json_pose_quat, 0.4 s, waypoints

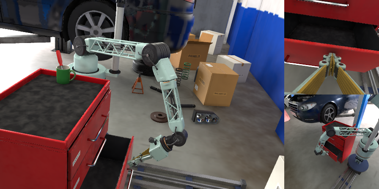R 572 469 185, -1 -71 -71, -100 2 -1, 0. Camera 1754 537 1189, -91 -5 -42, -11 99 13
{"arm": {"position": [0.572, 0.469, 0.185], "rotation": [0.271, 0.647, -0.659, 0.272], "gripper": 0.000}}

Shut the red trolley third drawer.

{"arm": {"position": [0.570, 0.347, 0.186], "rotation": [0.279, 0.643, -0.659, 0.272]}}
